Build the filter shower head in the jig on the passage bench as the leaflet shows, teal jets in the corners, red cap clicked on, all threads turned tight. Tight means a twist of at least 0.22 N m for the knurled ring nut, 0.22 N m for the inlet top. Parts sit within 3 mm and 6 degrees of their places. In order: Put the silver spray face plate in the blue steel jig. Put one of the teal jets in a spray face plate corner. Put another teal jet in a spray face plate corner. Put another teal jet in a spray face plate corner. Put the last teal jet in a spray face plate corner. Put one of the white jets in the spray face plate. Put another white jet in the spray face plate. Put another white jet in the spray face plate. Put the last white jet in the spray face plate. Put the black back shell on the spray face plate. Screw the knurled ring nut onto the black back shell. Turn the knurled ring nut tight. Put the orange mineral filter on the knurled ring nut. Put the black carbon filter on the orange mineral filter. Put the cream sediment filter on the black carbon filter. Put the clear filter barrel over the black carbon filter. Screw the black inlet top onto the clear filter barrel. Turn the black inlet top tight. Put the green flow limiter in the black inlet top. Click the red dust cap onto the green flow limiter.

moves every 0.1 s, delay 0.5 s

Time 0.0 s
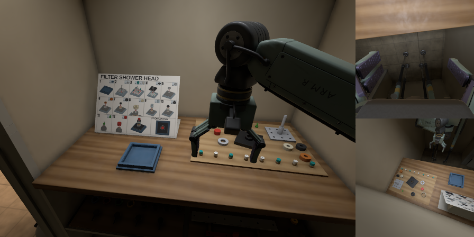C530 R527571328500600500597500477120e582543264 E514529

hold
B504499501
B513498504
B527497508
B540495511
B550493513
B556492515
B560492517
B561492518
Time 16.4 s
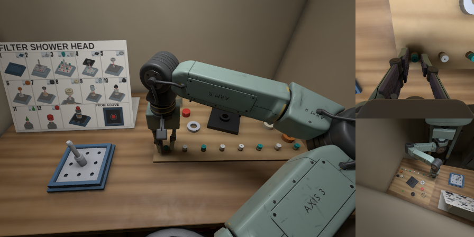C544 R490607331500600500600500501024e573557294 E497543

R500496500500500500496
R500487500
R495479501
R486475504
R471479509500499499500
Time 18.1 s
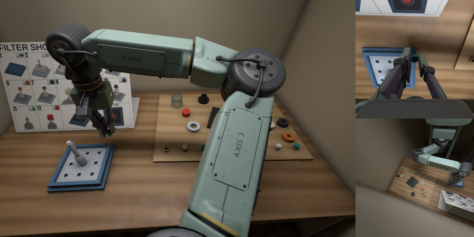C544 R440596334501600499600499509014e529547324 E497543

R495516497
R500508499
R501503500
hold
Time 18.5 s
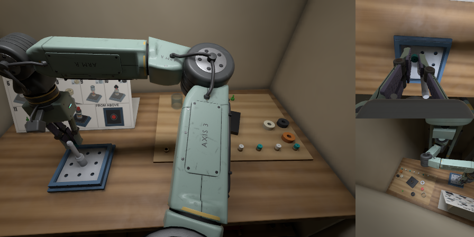C544 R422599326501600501599499512014e512546328 E497543

hold
hold
R500501500
R500503501
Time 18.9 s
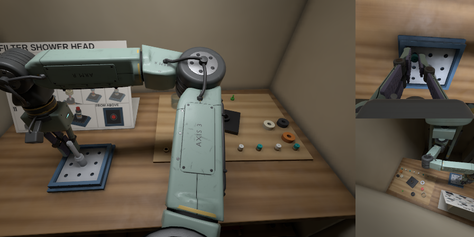C544 R421604325500600500599500512014e511548329 E497543

R500504500
R500505500
R500505500
R500505500
R500503500
hold
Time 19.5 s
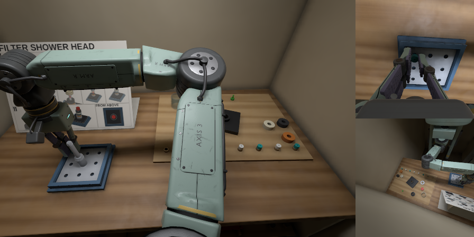C544 R421605325500600500599500512014e511549329 E497543

hold
R500501500500500500510
hold
hold
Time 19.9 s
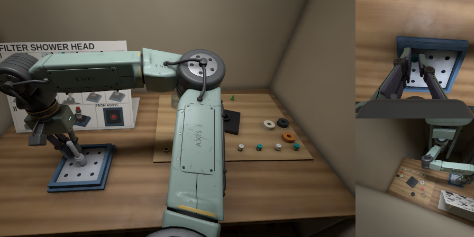C544 R421607325500600500599500512014e511550330 E497543

R499501500
hold
hold
R500498500
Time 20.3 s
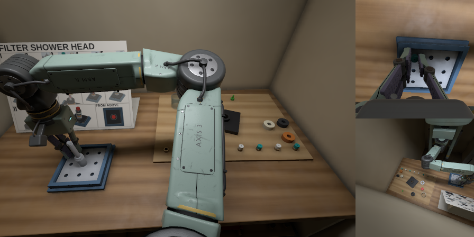C544 R421607325500600501599500512018e511550330 E497543

R500492500
R504484502
R512478504
R526480509
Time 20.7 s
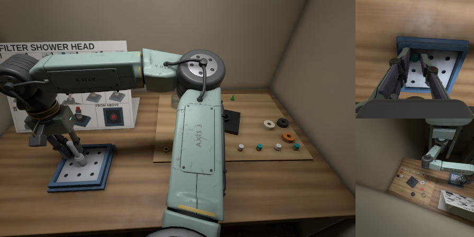C544 R421607325500600501599500512023e511550330 E497543

R543487515499501499500
R555495518
R559498519500501500500
R559499518500501500500
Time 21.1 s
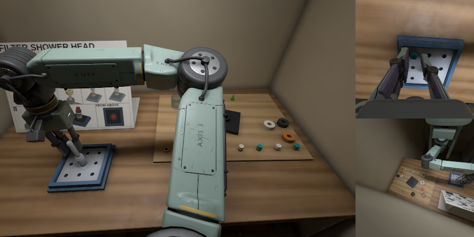C544 R423601326500600500599500512024e513547328 E497543

R561499515500501499500
R561499511500501499500
R562499507500501499500
R562499502500502499500e545509464
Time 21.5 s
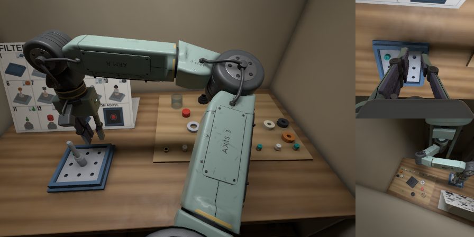C544 R444597333500600500599500511024e533549323 E497543

R563498497e543495453
R563498492499501499500e541494448
R562498489e536501449
R561500488500501499500e531497444
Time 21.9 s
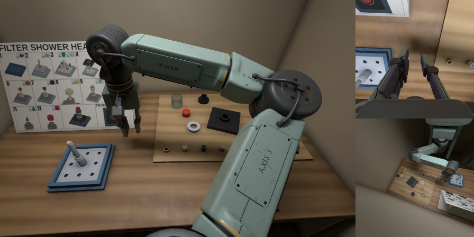C544 R471596339499600500600500509024e555554312 E497543

R559501488500502499500e526499445
R549507489e520508457
R532517493e512503468
R517521497e505495479
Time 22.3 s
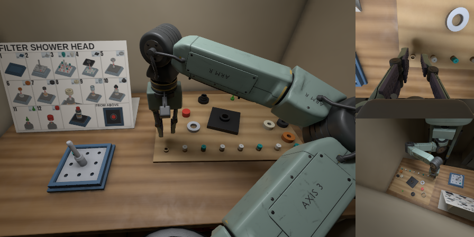C544 R498595336500600500600500507024e574554291 E497543

R506514499e501496492
R501508500e501500498
R500503500
R500501500
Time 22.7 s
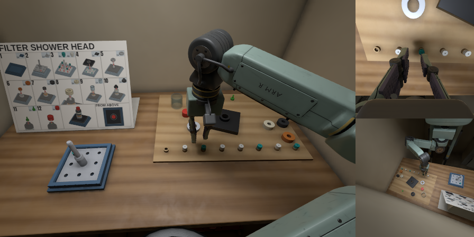C544 R518598332500600501600500506024e582556274 E497543

hold
hold
R500504500
R500508500
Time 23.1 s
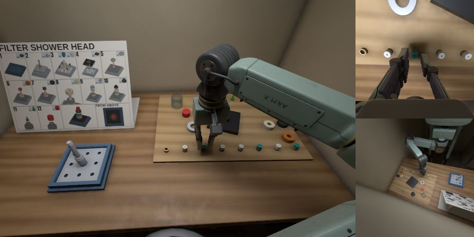C544 R520603332500600500600500506024e584555269 E497543

R500510500
R500508500
R500505500
hold
hold
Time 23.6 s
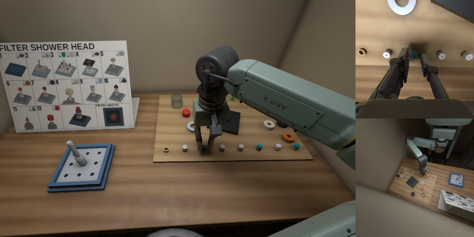C544 R521605332501600500600499506024e584556269 E497543

hold
R500500500500500500487
hold
hold
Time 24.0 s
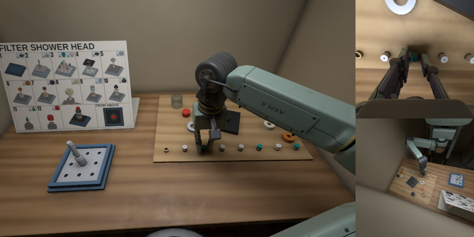C544 R521608332500600500600500506024e584557269 E497543

hold
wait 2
R500495500500500500497
R500487500500500500497
R494479500500500500497
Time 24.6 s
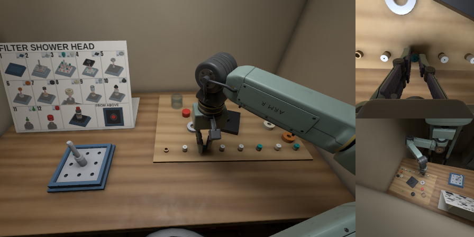C544 R521608332500600500600500506014e584557269 E497543

R482475499500501500497
R464479498499501500497
R447488497499502500497e479476533
R437496497500503500497e474480542
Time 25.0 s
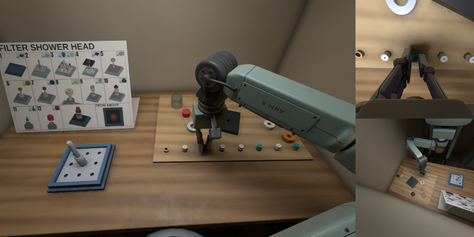C544 R521605332500600500600500506013e584556269 E497543

R433499496500503501497e470493552
R433500496500502501497e466498555
R433500496500502501497e460502556
R433499496500502501497e454502553
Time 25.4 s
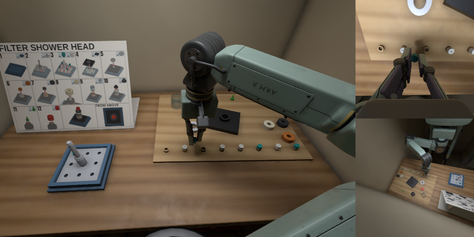C544 R506596331501600500600499504013e578547278 E497543

R433499496500503501497e449505551
R434500497501503501497e445500543
R434501497501503501497e442506540
R445508497500502501497e450510531
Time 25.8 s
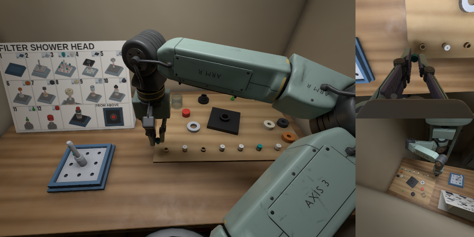C544 R478596329501600500600499500013e562545300 E497543

R461518498500501501497e466512521
R481520499501501501506
R493516500
R499509500
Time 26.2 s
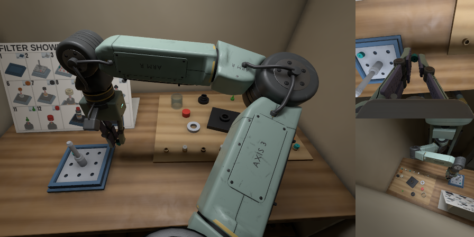C544 R450596327501600500600499496013e539546320 E497543

hold
hold
R500500501
hold
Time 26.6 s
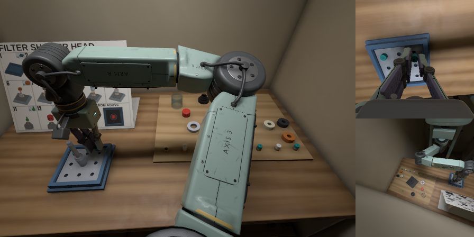C544 R438603326500600500600500495013e528549325 E497543

R500501500
R500503500
R500504500
R500505500
R500505500
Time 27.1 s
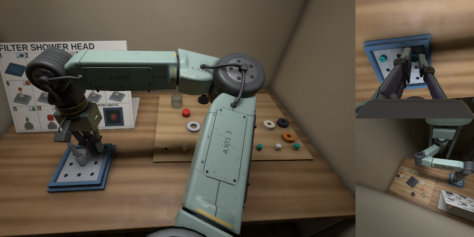C544 R439604326500600500600500495013e529550325 E497543

R500505500
hold
hold
R501501500
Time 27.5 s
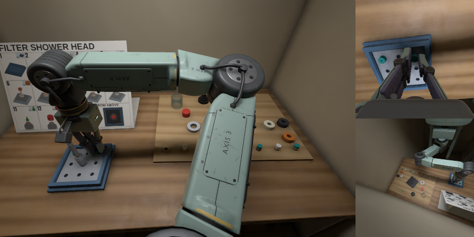C544 R439605326500600500600500495013e529550326 E497543

hold
hold
R500501500499500500511
hold
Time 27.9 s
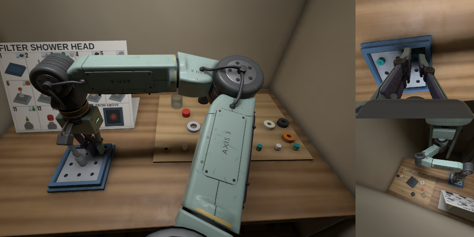C544 R439607326500600500600500495013e529551326 E497543

hold
hold
hold
hold
R500498500
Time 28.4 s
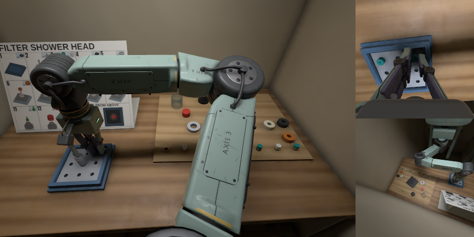C544 R439607326500600500600500495015e529551326 E497543

R500493500
R504485500
R512478501
R527479502
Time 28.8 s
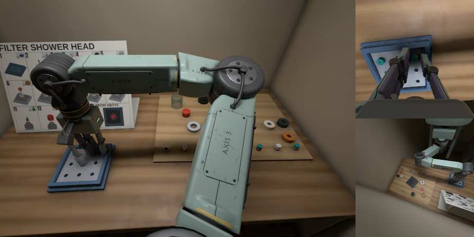C544 R439606326500600500600500495023e529551326 E497543

R544488502
R556495502
R561498503
R561499503
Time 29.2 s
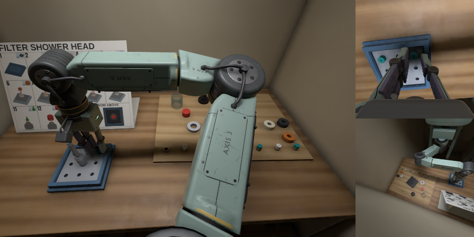C544 R440602326500600500600500495024e531549324 E497543

R562499503e548506458
R562499502e544497450
R562499502e539501450
R561499502e533499448
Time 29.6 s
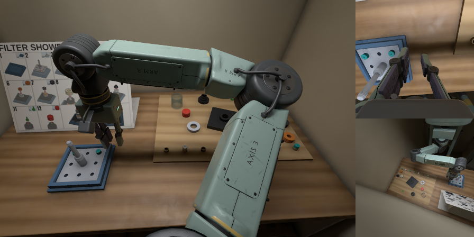C544 R460597327499600500600501495024e551552314 E497543

R561500503e528498447
R561499503e521493447
R562499503e518500451
R562499503e513497453
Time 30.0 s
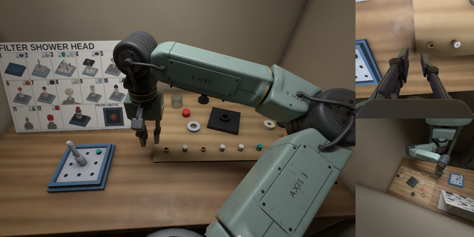C544 R487596329499600500600501495024e572555294 E497543

R561499503e509497457
R562498503e507502465
R562499503e506508472
R560500503e504506476
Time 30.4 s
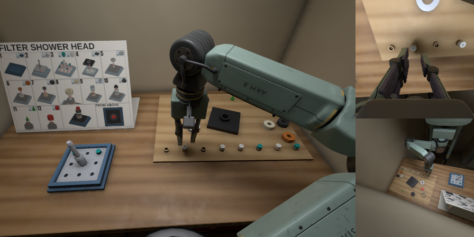C544 R513596330499600500600501495024e583554271 E497543

R558502503e500495477
R550507502e500496482
R532516502
R517520502
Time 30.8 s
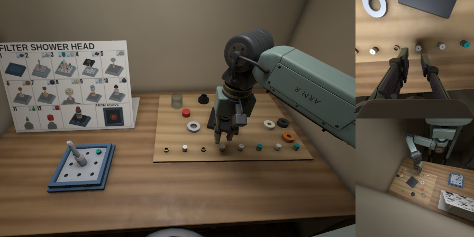C544 R540595332499600500600501495024e587556255 E497543

R506516501
R500508500
hold
hold
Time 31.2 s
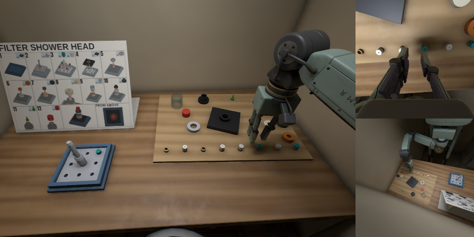C544 R563598333499600500600501495024e587557248 E497543

R500500501
hold
R500503500
R500506500
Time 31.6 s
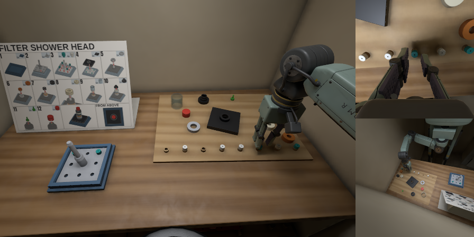C544 R565603333500600500600500495024e588559247 E497543

R500509500
R500509500
R500507500
hold
R500501500
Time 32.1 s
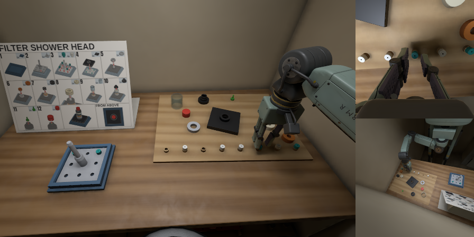C544 R565604333500600500600500495024e588559247 E497543

hold
hold
R500500500500500500486
hold
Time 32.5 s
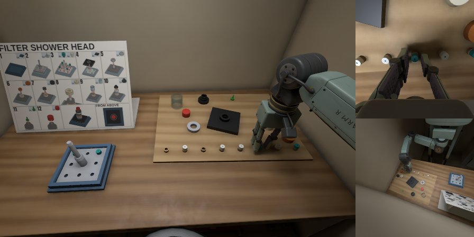C544 R565608333500600500600500495024e588561247 E497543

hold
hold
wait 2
R500495500500500500496
R500487500
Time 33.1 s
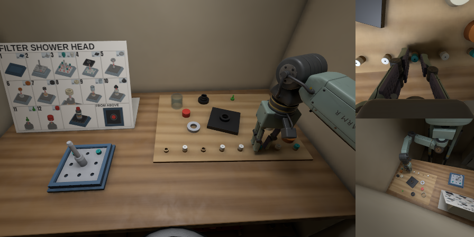C544 R565608333500600500600500495017e588561247 E497543

R494479498
R483475495
R468479491
R452489486500499500500
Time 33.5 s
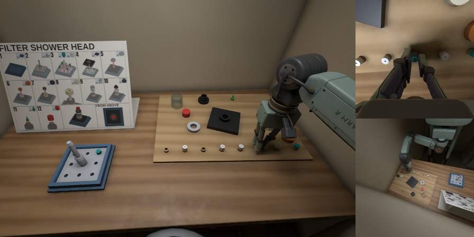C544 R565608333500600500600500495013e588561247 E497543

R441496483e496487504
R437499482499499500500e495484508
R438500482499499501500e494485513
R439500482500499501500e493485517
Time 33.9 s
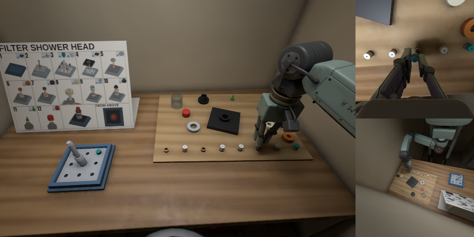C544 R561598332500600500600500495013e587556248 E497543

R437500482500499501500e491482523
R436499482e493493536
R437499482499499502500e491500547
R438500482e487502554
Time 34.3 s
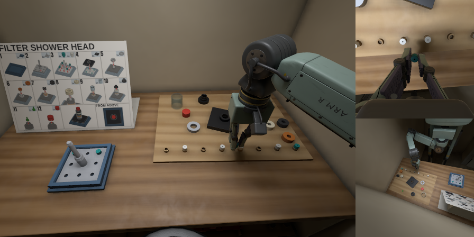C544 R539596325501600500600499496013e585551250 E497543

R438500482499499501500e480500560
R438500482500498501500e472503566
R437500482e462502569
R437500483e452502568
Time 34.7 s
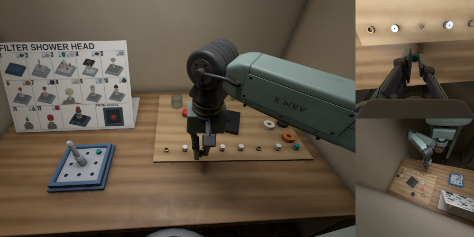C544 R509596316501600501600499497013e580544266 E497543

R436499486500499501500e443503566
R436499490e435508562
R436500495499499501500e432503549
R434500501e429506542
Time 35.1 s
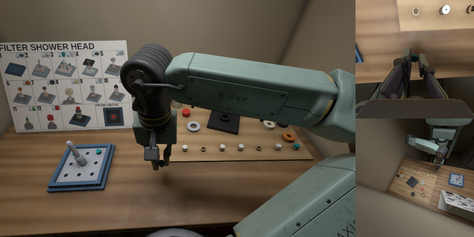C544 R486596309501600500600499499013e572544286 E497543

R436500507500499501500e433505531
R438502512e439501520
R448508513501499502500
R465517510
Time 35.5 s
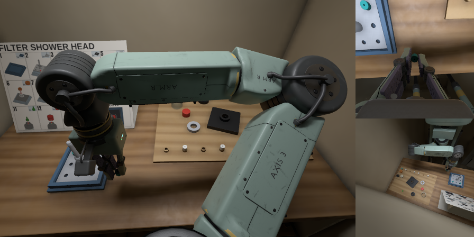C544 R456596302501600500600499501013e540544318 E497543

R481520507
R493515503
R498508501
hold
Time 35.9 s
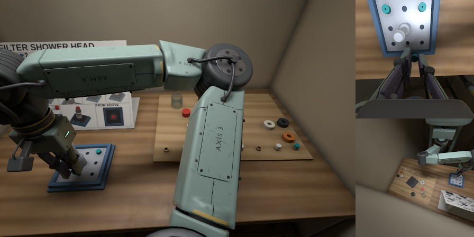C544 R429596305502600499600499502013e513545328 E497543

hold
hold
R500501500
R500503500
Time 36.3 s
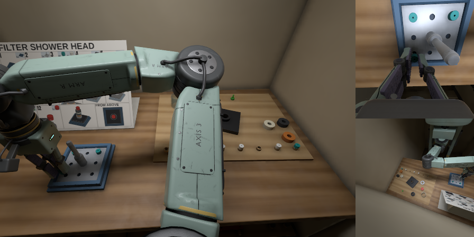C544 R422603307500600500600500503013e509548329 E497543

R500504500
R500504500
R500505499
R500505500
R500504500
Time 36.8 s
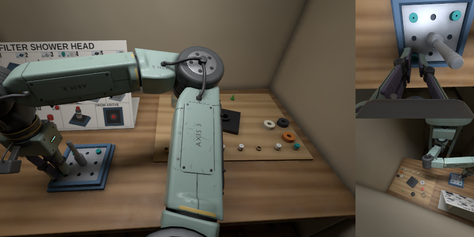C544 R422604307500600500600500503013e509548329 E497543

R500503500
hold
hold
R500500500500500500511
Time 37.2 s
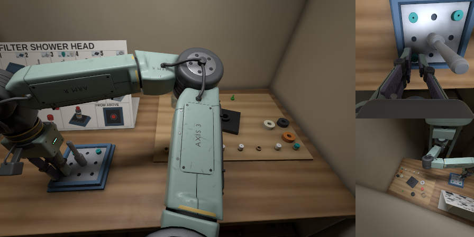C544 R422606307500600500600500503013e509549330 E497543

hold
hold
hold
R500499500
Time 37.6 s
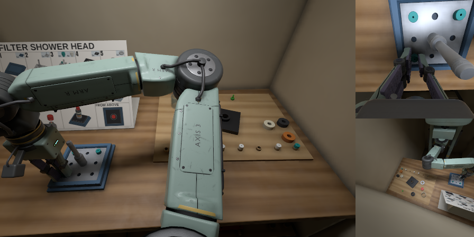C544 R422607307500600500600500503013e509549330 E497543

R500494500
R500487500
R500477500
R500466500
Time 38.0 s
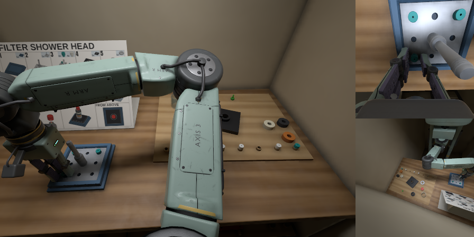C544 R422607307500600500600500503024e509549330 E497543

R503453501
R509447502500502499500
R523457503500510499500
R537475505500520499500
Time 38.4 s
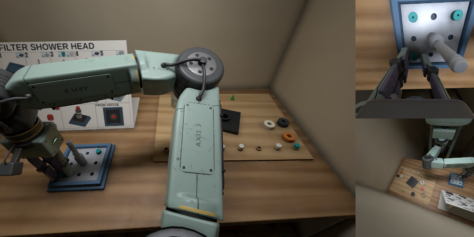C544 R422603307500600500600500503024e510547329 E497543

R549490507500528500500e548503489
R556500508500532500500e555512488
R562505510500534499500e561510479
R564507510499534499500
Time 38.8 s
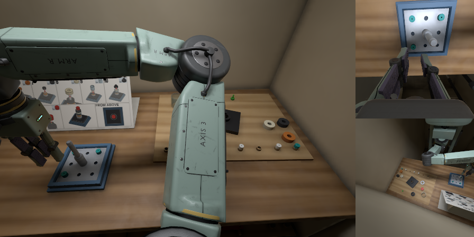C544 R425582307500600500600500500024e514539325 E497543

R565508509499534499500
R565508509500534499500e559506454
R565507509500534499500e555502445
R566507509499534499500e549505443
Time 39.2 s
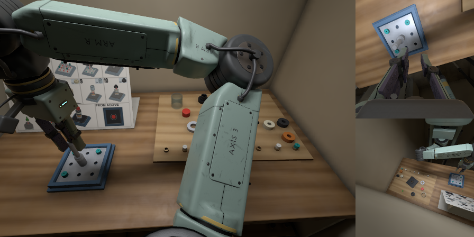C544 R446579311499600500591501459024e537541318 E497543

R563507508499532499500e540510447
R563508509500531499500e535513447
R564508509500531499500e529513448
R561507509500530499500e521505447
